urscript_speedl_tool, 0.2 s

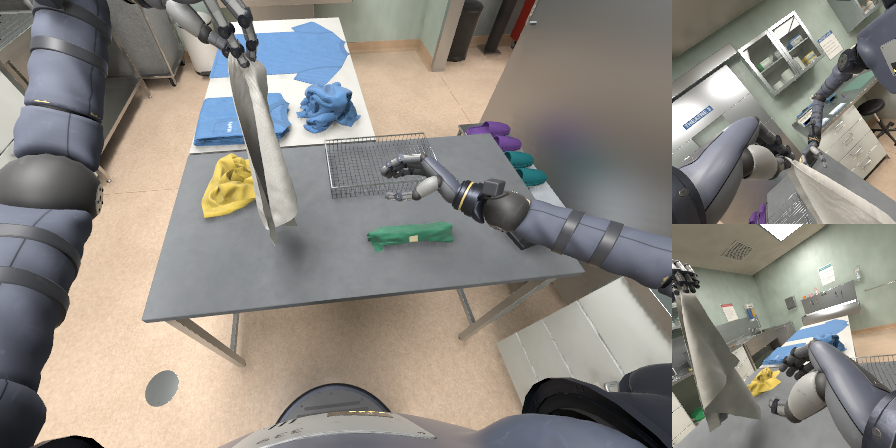R 111 430 415, -92 40 4, -10 -34 93, 40, tips 15 19 124, 21 74 125, 4 74 125, -13 75 121, -28 77 109. L -134 189 430, 56 82 -13, -79 58 19, 0, tips 11 -44 124, 22 -49 125, 3 -52 126, -13 -47 122, -27 -49 110. Base. Head -6 54. Camera 1532, 0 81 58, 100 0 0

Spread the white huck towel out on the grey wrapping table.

speedl(in_tool([0.000, 0.000, 0.000, 0.00, 0.00, 0.00]), a=5) # right
rq_move(149) # right
set_thumb([0.000, 0.000, 0.000]) # right
set_index([0.000, 0.000, 0.000]) # right
set_middle([0.000, 0.000, 0.000]) # right
set_ring([0.000, 0.000, 0.000]) # right
set_little([0.000, 0.000, 0.000]) # right
speedl(in_tool([0.000, 0.000, 0.000, 0.00, 0.00, 0.00]), a=5) # left
rq_move(254) # left
set_thumb([0.000, 0.000, 0.000]) # left
set_index([0.000, 0.000, 0.000]) # left
set_middle([0.000, 0.000, 0.000]) # left
set_ring([0.000, 0.000, 0.000]) # left
set_little([0.000, 0.000, 0.000]) # left
set_base([0.000, 0.000, 0.00])
set_head([0.00, 0.00])
